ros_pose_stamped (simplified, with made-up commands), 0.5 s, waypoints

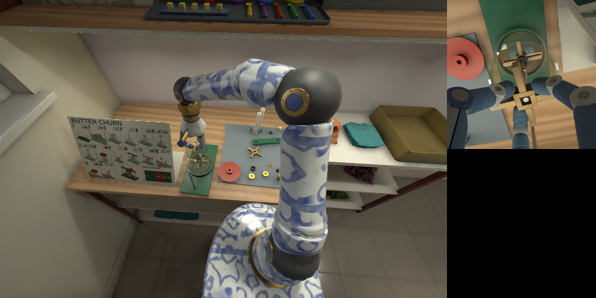R 415 296 194, 0 3 -100, 69 72 2, 24, tips 0 -16 145, 19 10 146, -19 10 146. Base. Camera 12 156 738, 58 4 -81, 7 -100 0
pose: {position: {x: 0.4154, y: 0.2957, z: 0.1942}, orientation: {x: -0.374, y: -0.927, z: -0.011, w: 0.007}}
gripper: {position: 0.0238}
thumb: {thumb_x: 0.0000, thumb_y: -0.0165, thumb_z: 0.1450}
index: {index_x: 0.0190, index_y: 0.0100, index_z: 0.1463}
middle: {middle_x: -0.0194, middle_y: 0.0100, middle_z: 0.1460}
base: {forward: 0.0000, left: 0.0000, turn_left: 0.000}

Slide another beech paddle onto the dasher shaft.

pose: {position: {x: 0.4161, y: 0.2953, z: 0.1449}, orientation: {x: -0.374, y: -0.927, z: -0.015, w: 0.009}}
gripper: {position: 0.0094}
thumb: {thumb_x: 0.0000, thumb_y: -0.0091, thumb_z: 0.1414}
index: {index_x: 0.0040, index_y: 0.0030, index_z: 0.1393}
middle: {middle_x: -0.0045, middle_y: 0.0039, middle_z: 0.1391}
